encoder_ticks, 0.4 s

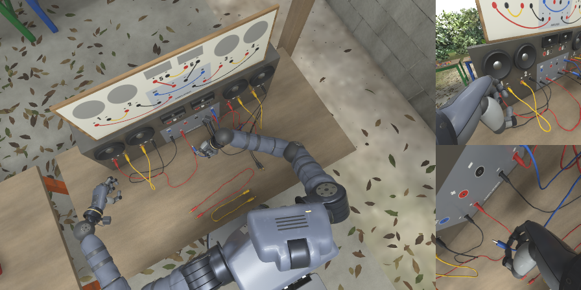R joints 40 17 -54 95 50 -80 138, 506 62 138, 0 88 -47, 21 -46 -86, 0, tips 16 36 107, 19 55 109, 7 45 62, -10 43 56, -22 42 51. L joints -4 59 9 88 112 -54 -29, 507 418 205, 15 -57 -81, -93 19 -31, 12, tips 17 -28 106, 17 -66 108, 7 -44 74, -10 -40 66, -21 -39 60. Torso joints 805. Base. Camera 171 118 1355, 25 -13 -96, -47 -88 0
2506,2239,1437,3130,2622,1136,3618,0,16,36,107,19,55,109,7,45,62,-10,43,56,-22,42,51,2004,2724,2147,3049,3326,1437,1713,12,17,-28,106,17,-66,108,7,-44,74,-10,-40,66,-21,-39,60,805,0,0,2048

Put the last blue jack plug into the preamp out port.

2492,2183,1445,3106,2542,1149,3750,0,19,55,96,23,36,96,7,45,62,-11,43,55,-21,42,51,2004,2723,2148,3047,3327,1436,1711,11,17,-28,107,17,-66,108,7,-44,74,-10,-40,66,-21,-39,59,805,0,0,2048
